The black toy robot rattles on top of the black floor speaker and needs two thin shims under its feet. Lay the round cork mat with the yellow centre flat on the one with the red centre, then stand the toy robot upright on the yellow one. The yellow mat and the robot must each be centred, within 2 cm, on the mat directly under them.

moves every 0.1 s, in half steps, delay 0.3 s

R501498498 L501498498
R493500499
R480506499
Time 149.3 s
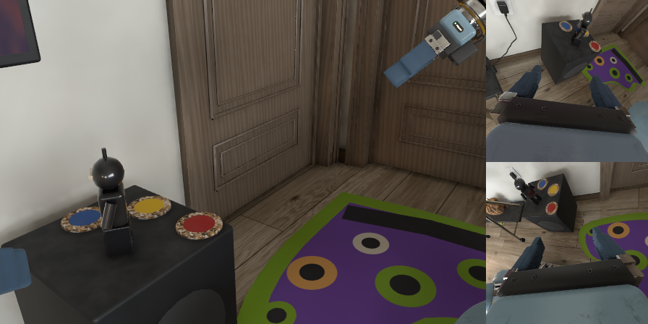C523 R561540421426566512537524590094e625471343 L444551308489555583596485523094e513474235

R459516500503500500500 L500496500
R438524501506500499500
R416532502507498498500
R403538502507498498500
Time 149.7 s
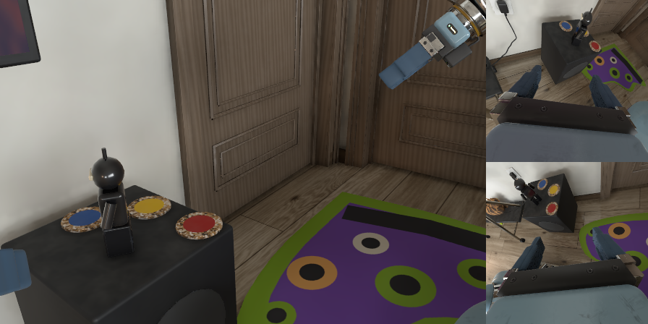C523 R559541422426567512536524590094e625471344 L444551308489555583596485523094e513474235

R399540501507498498500
R396540502507500498500
R395540503508500499500
R395540503508498499500
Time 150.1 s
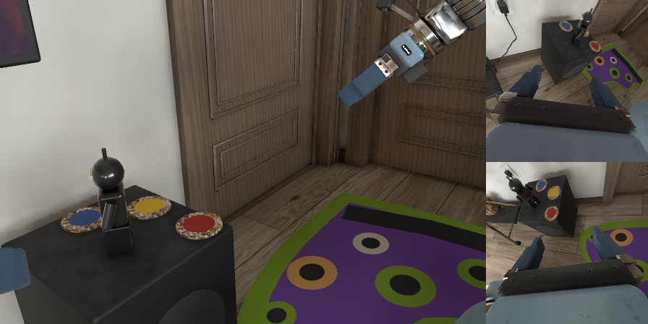C523 R541549422427567514536519591094e622472352 L444551308489555583596485523094e513474235

R398538503507498498500
R397538505507500498500
R395538503507500501500
R393540502507500501500
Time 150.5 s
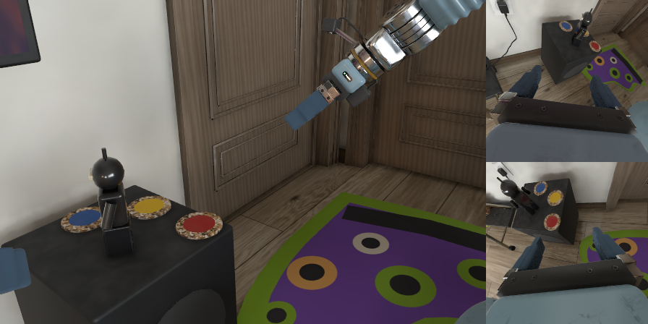C523 R520558424429568516535514593094e614475367 L444551308489555583596485523094e513474235

R395540503508498499500
R395538503508498499500
R395540503507500498500
R398538503507500498500
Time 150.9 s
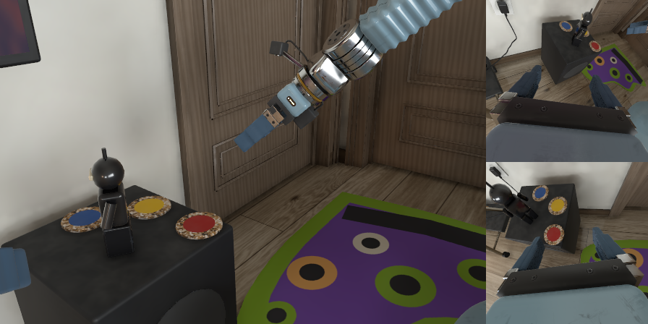C523 R498567425429568519534510593094e600480381 L444551308489555583596485523094e513474235

R398540503508500499500
R401544505508500499500
R405548506506500499500
R413550507506498499500
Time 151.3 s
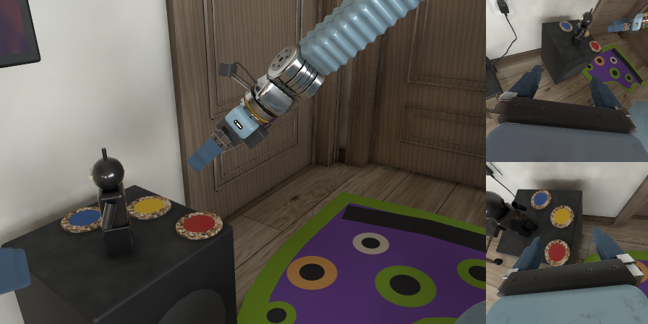C523 R477576426431569521533505594094e579487386 L444551308489555583596485523094e513474235

R430550508
R448546507
R465536508
R479528507
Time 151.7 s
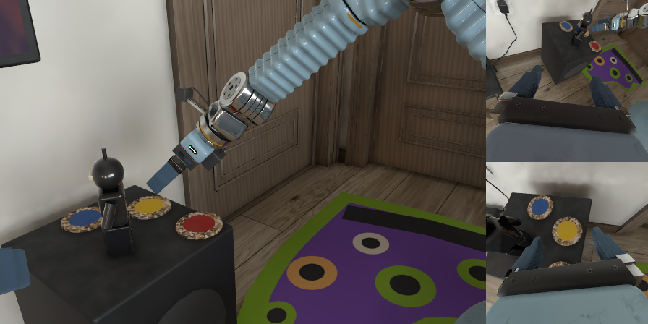C523 R458587427431569523532501595094e560498386 L444551308489555583596485523094e513474235

R489516504
R495508503502500501500
hold
hold
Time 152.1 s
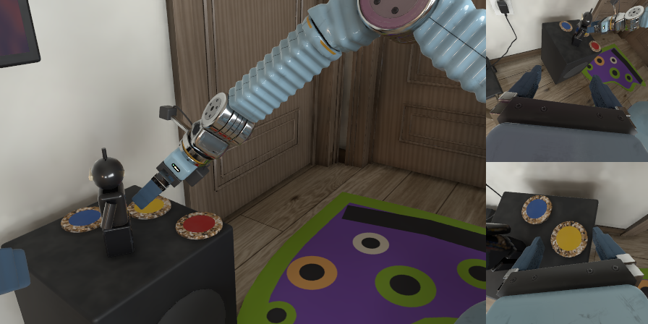C523 R452594429431569523532500595094e552506387 L444551308489555583596485523094e513474235

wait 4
R503494500
hold
hold
hold
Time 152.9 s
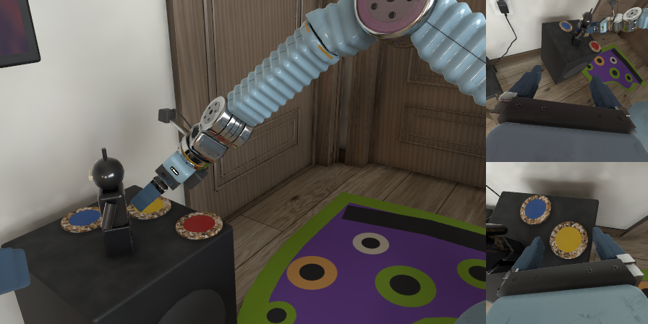C523 R451595429431568523532500595094e551508388 L444551308489555583596485523094e513474235

R496506502
R490514503
R486522504
R485520506
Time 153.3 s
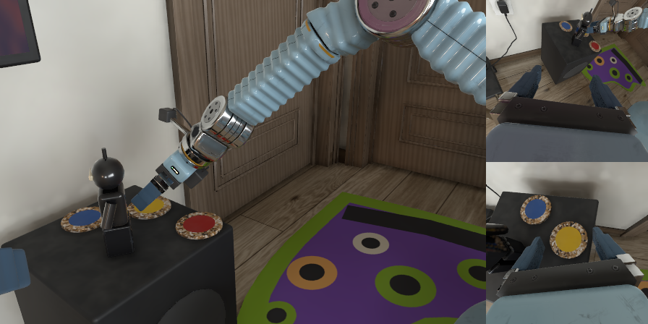C523 R451595429431568523532500595094e551508388 L444551308489555583596485523094e513474235

R486518504
R490512503
R494506501
hold
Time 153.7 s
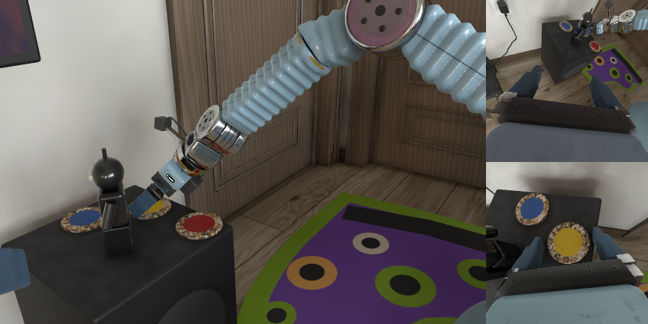C523 R448600430431568523532500595094e548512389 L444551308489555583596485523094e513474235

hold
R501496498500500500460
R503496500500500500460
R503496500500500500460
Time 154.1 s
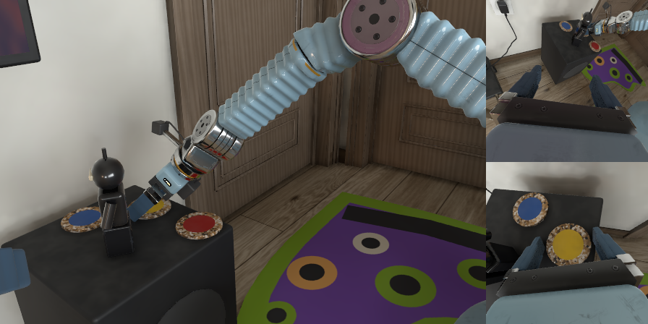C523 R447601430431568523532500595094e547514389 L444551308489555583596485523094e513474235

R502496501500500500490
R500494500500500500490
R501482498500500500490
R504468498
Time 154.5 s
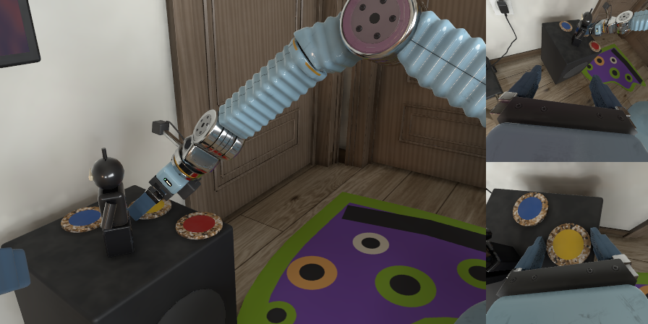C523 R447601430431569523532500595086e547514389 L444551308489555583596485523094e513474235

R507460498
R509464495
R507476495
R502488497
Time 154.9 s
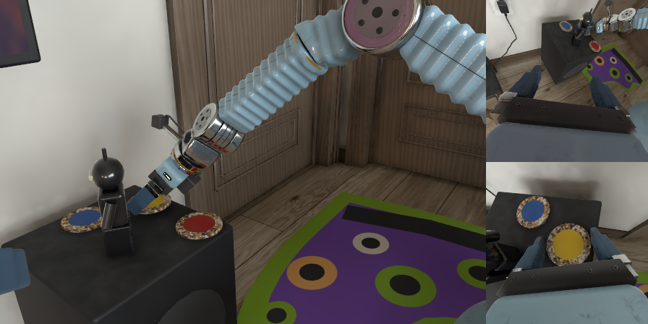C523 R448597430431568523532500595086e547512388 L444551308489555583596485523094e513474235

hold
hold
R513496493500502500500
R527496486500504500500
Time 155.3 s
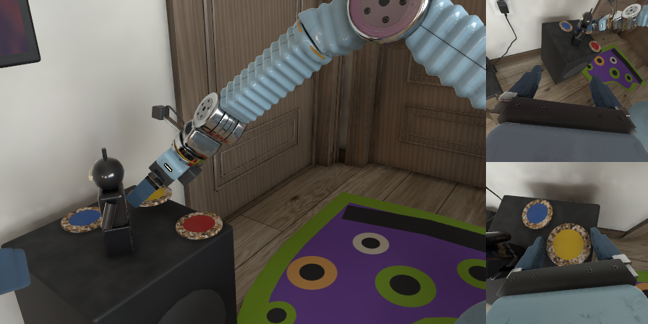C523 R448594429431569523532500595086e548508386 L444551308489555583596485523094e513474235

R548496472500506500500
R566498458500506500500
R584498449500506500500
R590500444500508500500e566464517
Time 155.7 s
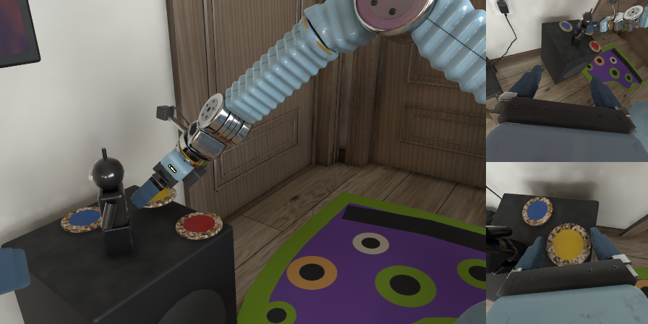C523 R452594428432569525534500594086e550506386 L444551308489555583596485523094e513474235

R582508448497508500500e552474511
R565518457497506500500
R539528477
R515526491500502500510
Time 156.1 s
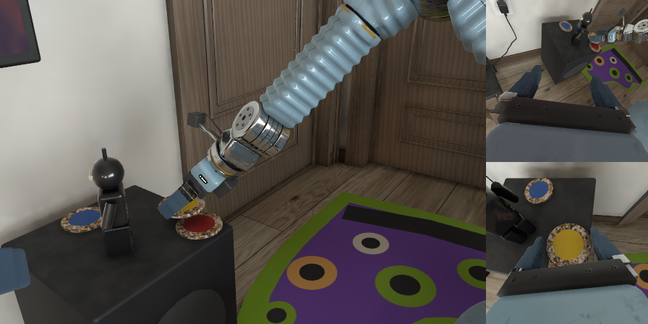C523 R468594417433568529539499592086e563499390 L444551308489555583596485523094e513474235

R503518500
hold
hold
hold
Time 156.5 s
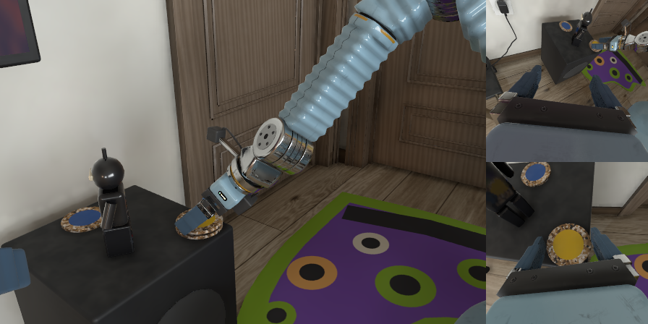C523 R475599413433568530541500591094e568499393 L444551308489555583596485523094e513474235

hold
R507488498
R512474494500498500500
R519454489501496498500
R517434485501494498500
R496422476500484500500
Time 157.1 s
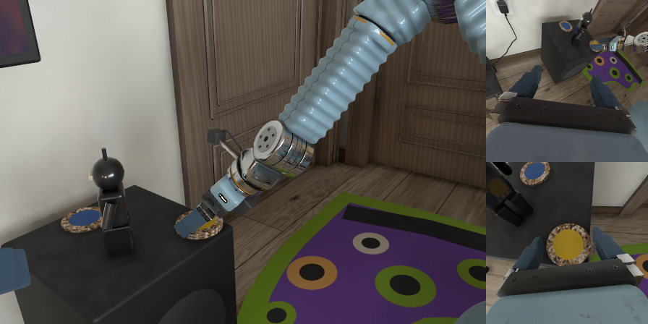C523 R475599413433568530541500591094e568499393 L444551308489555583596485523094e513474235

R468418472498476499500
R448416469500468497500
R439414467500464497500
R438418469500464497500
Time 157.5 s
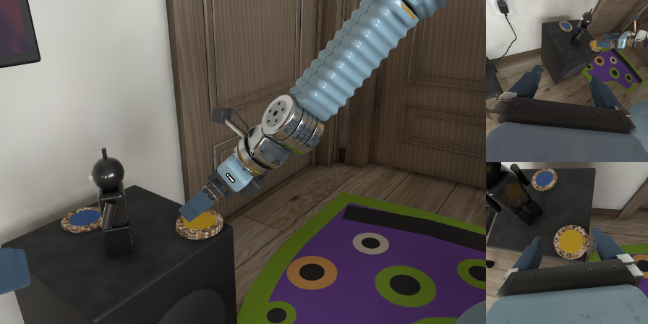C523 R477588409432569526536500593094e573491387 L444551308489555583596485523094e513474235

R438420469500466500500e471494469
R441432471500468500500e473506486
R446448478500474500500e470514496
R455468482500482500500
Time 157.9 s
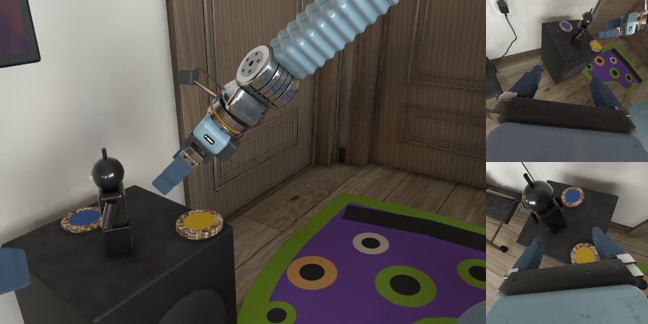C523 R465571403429570509513500599094e569485375 L444551308489555583596485523094e513474235

R466488488500488500500
R481500495
R491502498
hold
